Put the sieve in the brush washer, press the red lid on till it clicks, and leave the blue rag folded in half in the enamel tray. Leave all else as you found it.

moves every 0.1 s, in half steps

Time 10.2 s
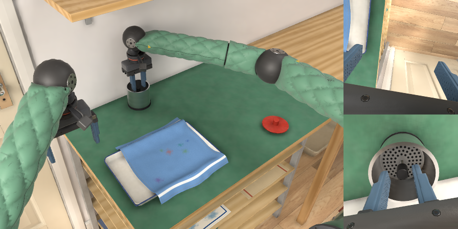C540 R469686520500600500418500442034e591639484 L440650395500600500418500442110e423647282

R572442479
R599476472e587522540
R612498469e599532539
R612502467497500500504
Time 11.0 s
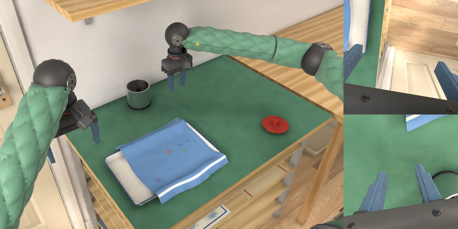C540 R510680507499600501418500442042e636643498 L440650395500600500418500442110e423647282

R612510467
R611508465
R615510464
R611510465497500500503
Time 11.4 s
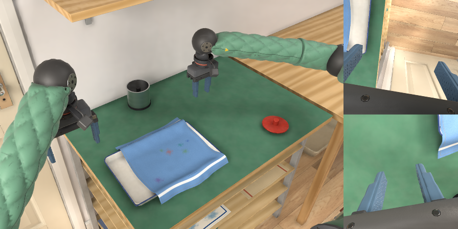C540 R533682500499600501418500442045e658646500 L440650395500600500418500442110e423647282

R612510467
R612510467
R615510464
R611508465499500498504
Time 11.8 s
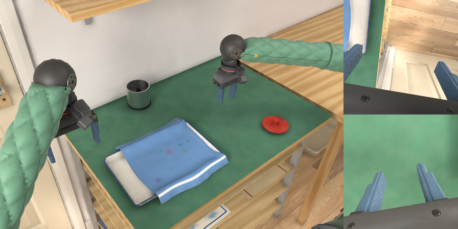C540 R556684493499600500418499442048e682647497 L440650395500600500418500442110e423647282

R612510467
R614510465
R612510467
R609510466500500500503
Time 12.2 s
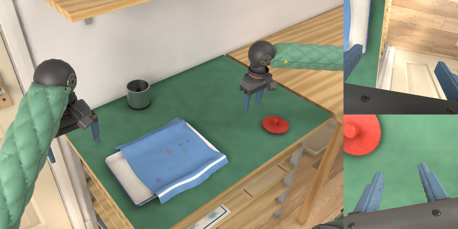C540 R579687485500600500418500442052e704647490 L440650395500600500418500442110e423647282

R612510467
R605506467
R587506473
R566504478
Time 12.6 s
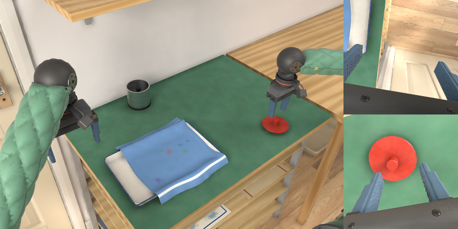C540 R600689479499600501418500442055e726645480 L440650395500600500418500442110e423648282

R537502490
hold
R502498499
Re494498505
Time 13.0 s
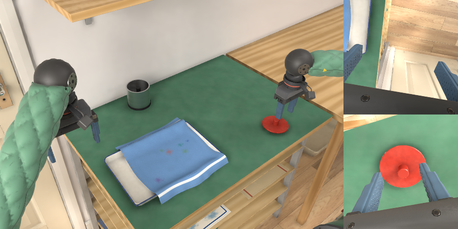C540 R605689477500600500418500442055e731644477 L440650395500600500418500442110e423648282

hold
hold
hold
hold
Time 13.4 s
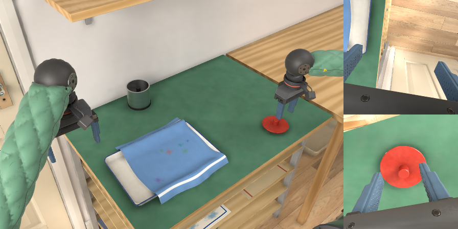C540 R605689477500600500418500442055e731643477 L440650395500600500418500442110e423647282

R497498500
hold
R499498498
hold
hold
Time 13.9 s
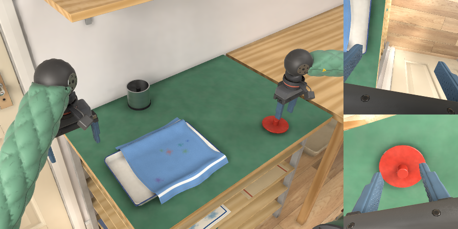C540 R605689477500600500418500442055e731643477 L440650395500600500418500442110e423647282

R493514510
R487532522500500500496
R485550526
R488556521500500500489
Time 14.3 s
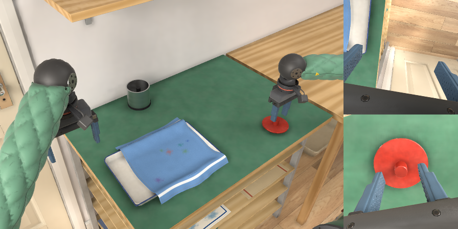C540 R602697482500600500418500442044e728646478 L440650395500600500418500442110e423647282

R495552514
R498540504
R500520500
R500506497
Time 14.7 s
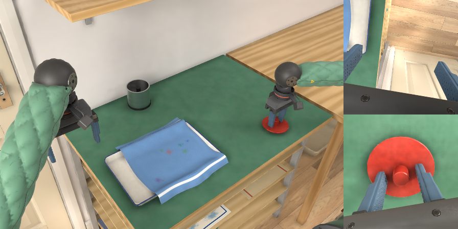C540 R601705483500600500418500442044e728649479 L440650395500600500418500442110e423647282

hold
R502498499500500500460
R502496499500500500460
R502496499500500500460
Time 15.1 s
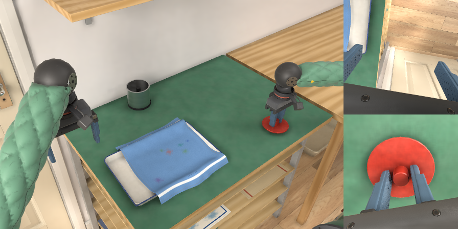C540 R601705483500600500418500442021e728649479 L440650395500600500418500442110e423647282

R502498499500500500470
hold
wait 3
R491474502
R479448505e470490520
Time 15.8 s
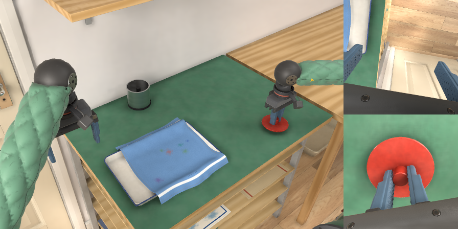C540 R600702484500600500418500442021e727649479 L440650395500600500418500442110e423648282

R464422509e454484529
R456410511e445482533
R441408514
R426418518
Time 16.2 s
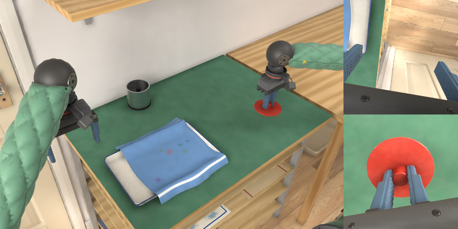C540 R589684487500600500418500442021e717645485 L440650395500600500418500442110e423648282

R411438521
R402456526
R397476526
R395490526
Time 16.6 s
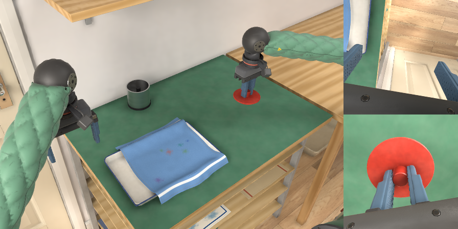C540 R568677492500600499418500442021e696644494 L440650395500600500418500442110e423648282

R395496526e386500527
R397498526e394500521
R394496529
R397498529
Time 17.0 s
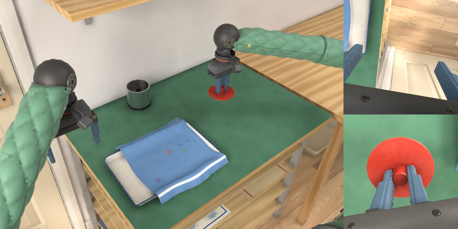C540 R546677498501600499418500442021e673644499 L440650395500600500418500442110e423648282

R396498527
R396500528
R396498527
R395498530
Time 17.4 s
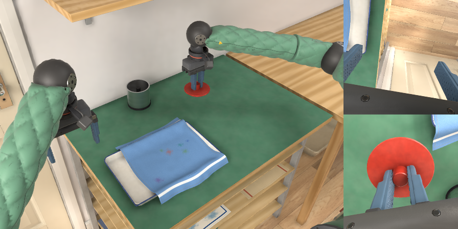C540 R523677505501600499418500442021e650643500 L440650395500600500418500442110e423648282

R395498530
R397498529
R394498529
R394498529
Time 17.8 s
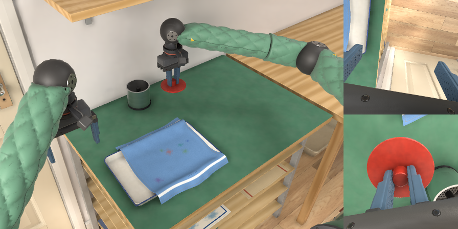C540 R500677511501600499418500442021e628642497 L440650395500600500418500442110e423648282

R397498529
R400498529
R397498529
R403498527
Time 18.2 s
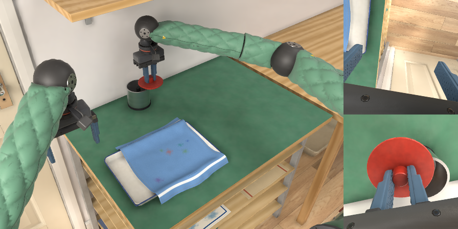C540 R478677517501600499418500442021e604638490 L440650395500600500418500442110e423648282

R419498522
R443496517
R471496511
hold
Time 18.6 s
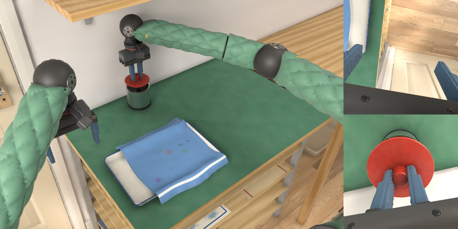C540 R467677520500600500418500442021e588635482 L440650395500600500418500442110e423648282

hold
hold
hold
hold
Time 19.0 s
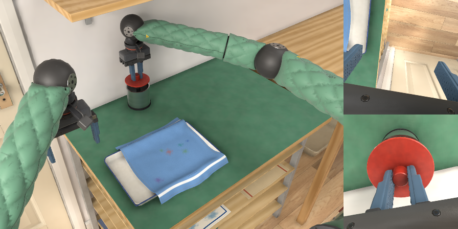C540 R467677520500600500418500442021e588635482 L440650395500600500418500442110e423648282

hold
hold
hold
R504510499
R503522498
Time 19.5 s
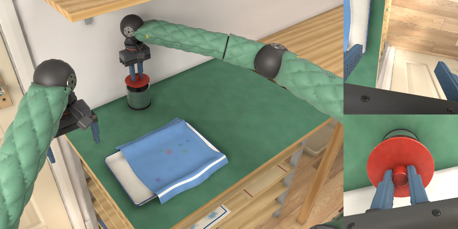C540 R467678520500600500418500442021e589636482 L440650395500600500418500442110e423648282

R503526498
R503520498
R504518499
R504516499
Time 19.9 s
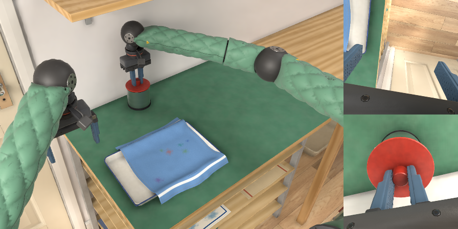C540 R467684520500600500418500442021e589638482 L440650395500600500418500442110e423648282

R503518498
R502524499
R502524499
hold
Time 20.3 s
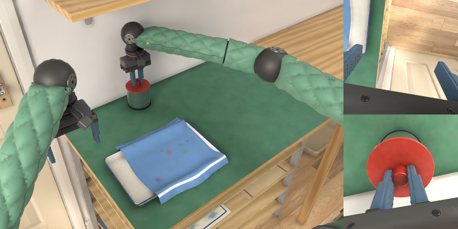C540 R467684520500600500418500442021e588639482 L440650395500600500418500442110e423648282

R504516499
R504508499
R504498499
R504492499
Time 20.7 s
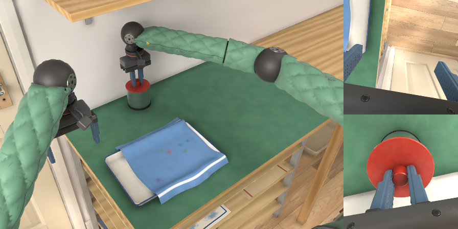C540 R467684520500600500418500442021e589639482 L440651395500600500418500442110e423648282

R504490499
hold
hold
R503494498
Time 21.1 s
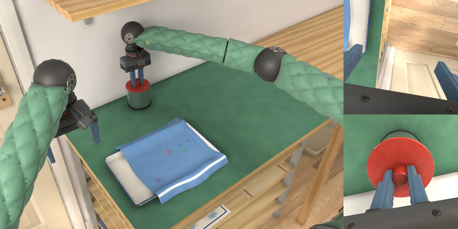C540 R467684520500600500418500442021e589638482 L440650395500600500418500442110e423648282

R503498498501500502529
hold
hold
hold
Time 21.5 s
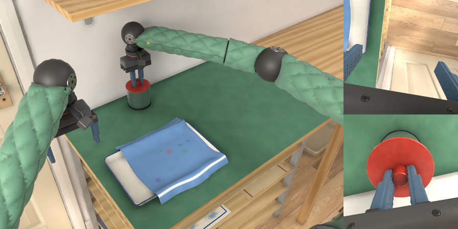C540 R467684520500600500418500442021e589639483 L440650395500600500418500442110e423647282

hold
hold
hold
hold
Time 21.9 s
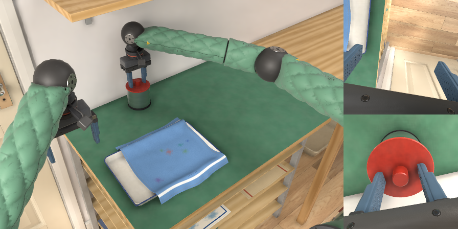C540 R467684520500600500418500442050e589639483 L440650395500600500418500442110e423648282

R503494498
R503474498
R506450495500502500500 L504498499500502500500
R520432480500514500500 L511502504500512500500e499496508
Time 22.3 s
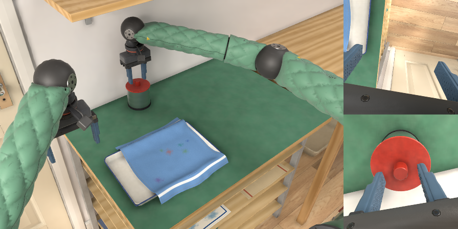C540 R468678519500600500417500444050e590636483 L440651395500600500418500443110e423648282

R537432460500528500500 L518506511500524500500e498480507
R556454438498544501500 L527512520501540502500e496464505
R569480422498556501500 L533520525501552502495e496456508
R576498414497560500500 L536524528500560500500e496460518
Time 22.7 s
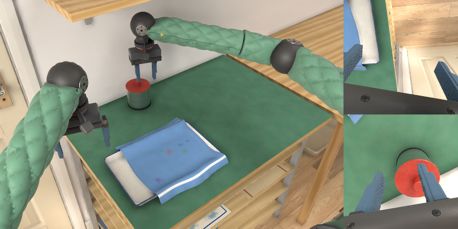C540 R480670506499600501403499474050e603635489 L446655399500600500404500471110e422640282

R571500415497560500500 L535524531500560500488e496480525
R573498414497562500500e557516520 L535524531500562500500e496502535
R574496412499562498500e559496519 L539524529500562500489
R576502411499562498500e552502516 L539526529500562500500
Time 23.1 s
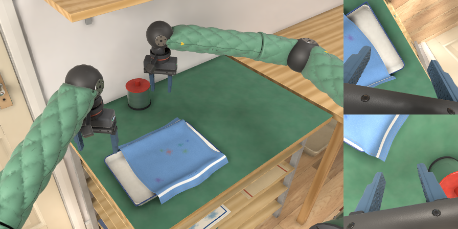C540 R494670488499600501402499518050e618637495 L453660406500600500401500516087e422637287

R574498412497560500500e544510512 L537524530500560500486
R574502412497562500500e548520511 L537528530500562500500
R574496415497562500500 L537522530500562500485
R572500416497558500500e542494509 L536524528500560500500
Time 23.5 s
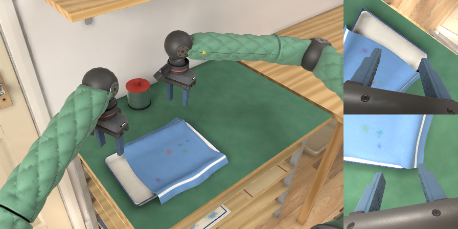C540 R509670470499600501419499558050e629638497 L460666412500600500419500558058e422641295

R569498419497556500500e542474509 L536522528500556500492
R555496437499544498500e526480505 L528516521501544502500e501512532
R538498454499532498500e511496502 L521510515503532500500
R521498475499518498500 L512504509502516499500
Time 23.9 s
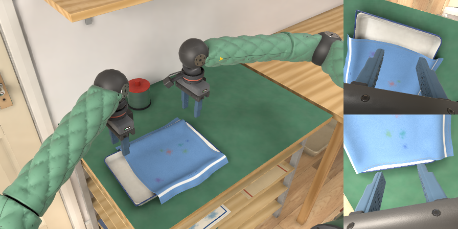C540 R519670458500600501439499579050e637633499 L465670416500600501439499579050e422642301

hold
hold
hold
hold
hold
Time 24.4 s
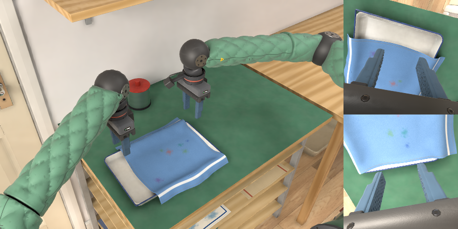C540 R519671458500600500440500580050e637634499 L465670417500600500439500579050e422643301

L503494498
L505492496
hold
hold
hold
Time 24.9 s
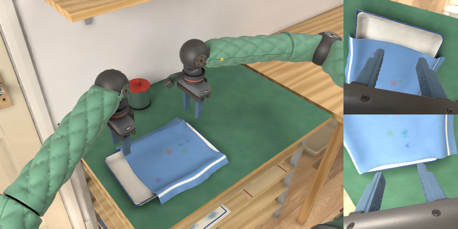C540 R519671458500600500440500580050e637634499 L465670416500600500439500579050e422643301

R508518501 L513520508
R511544504500502503500 L525544517498502501500
R514570509498504501500 L536570528
R516584511500504500500 L541584535
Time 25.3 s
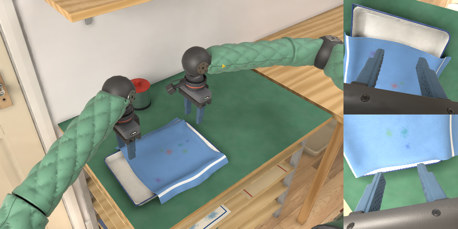C540 R521679459499600500441500581050e640638499 L469678419500600500440500580050e423647305

R517592510500504500500 L542592533
R513590508 L539590529
R511580504500502500500 L526580518503502500500e508538521
R507568502 L513568508
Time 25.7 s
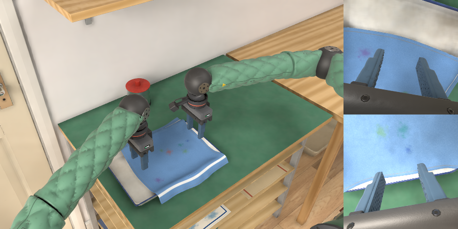C540 R523698461500600500442500582050e643648499 L476698425500600500440500580050e424656311

R504550499 L504550502
R502534499 L503532500
R502516499 L503514500
R503504500501500502460 L503506500500500500460
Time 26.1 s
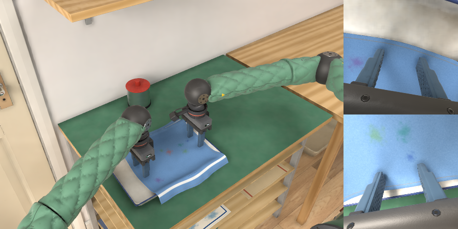C540 R523707461500600500443500582050e644653498 L477706426500600500441499580050e425659311

R503500500501500502490 L502502499500500500460
R503504500500500500490 L502502499498500501460
R502504499500500500490 L502500499498500501473
R502504499500500500490 L503500500500500500500
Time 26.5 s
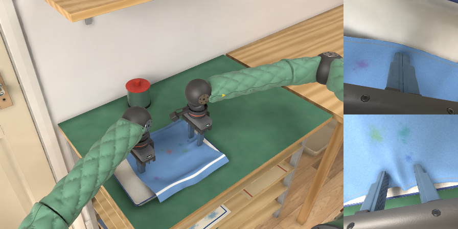C540 R523707461500600500443500582038e644653498 L477707426499600500441500580000e425659311

R502504499500500500490
R503504500500502500490
R503504500500502500490
R503504500501500502491
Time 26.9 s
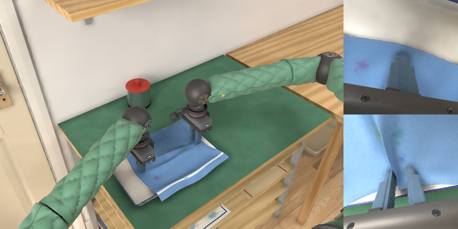C540 R523707461500600500443500582017e644653498 L477707426500600500441500580000e425659311

R503504500501500502491
R503504500498500501495
hold
hold
